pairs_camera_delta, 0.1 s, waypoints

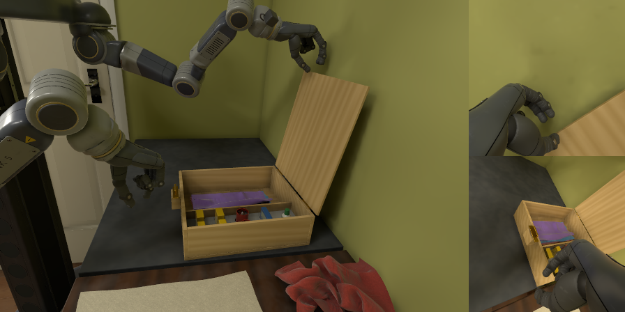R -188 80 527, -5 92 40, 57 -30 77, 10, tips 15 29 124, 15 65 125, 7 43 74, -10 41 66, -22 39 60. L 214 -251 724, 48 74 46, -85 53 3, 24, tips 15 -27 124, 24 -66 125, 6 -66 125, -10 -40 66, -21 -39 59. Base. Camera 469, 5 -91 -40

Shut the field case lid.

R: position x=+0 y=+0 z=-1 grip=+1 thumb thumb_x=+0 thumb_y=+0 thumb_z=+0 index index_x=+0 index_y=+0 index_z=+0 middle middle_x=+0 middle_y=+0 middle_z=-1 ring ring_x=+0 ring_y=+0 ring_z=+0 little little_x=+1 little_y=+0 little_z=-1 | L: position x=+1 y=+11 z=+5 rotation rx=+0.0 ry=+0.1 rz=-0.1 grip=+1 thumb thumb_x=+0 thumb_y=+0 thumb_z=+0 index index_x=+0 index_y=+0 index_z=+0 middle middle_x=+0 middle_y=+0 middle_z=+0 ring ring_x=+0 ring_y=+0 ring_z=+1 little little_x=-1 little_y=+0 little_z=+0
